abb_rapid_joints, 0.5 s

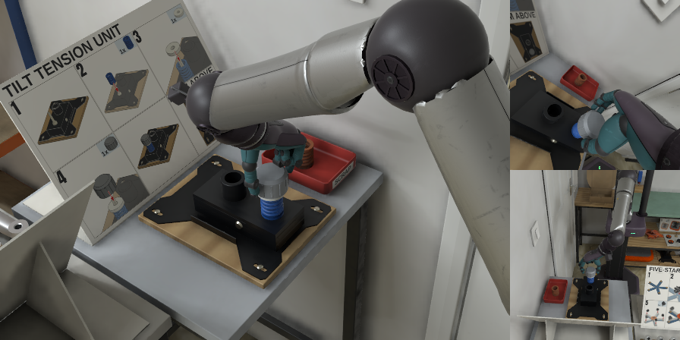R joints 2 41 -3 81 -41 61 106, 606 -145 130, 0 0 -100, 4 -100 0, 59, tips 15 9 124, 24 84 126, 6 84 125, -10 42 57, -22 41 52. Torso joints 641. Camera 52 450 819, 54 -55 -64, -74 -67 -6
MoveAbsJ [1.8,40.5,-2.7,81.2,-41.1,61.0,105.6], vmax, fine, tool0;
g_MoveTo 59.3;
Set_thumb [15.2,9.3,124.4];
Set_index [23.8,83.6,125.7];
Set_middle [5.8,83.6,125.4];
Set_ring [-10.0,42.1,56.9];
Set_little [-22.2,41.4,52.0];
Set_torso [641.0];

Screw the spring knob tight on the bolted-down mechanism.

MoveAbsJ [27.9,31.4,17.6,98.8,-47.0,19.5,49.3], vmax, fine, tool0;
g_MoveTo 60.0;
Set_thumb [15.2,9.5,124.4];
Set_index [23.8,84.8,125.6];
Set_middle [5.7,84.9,125.4];
Set_ring [-9.9,39.0,63.7];
Set_little [-21.6,39.6,59.1];
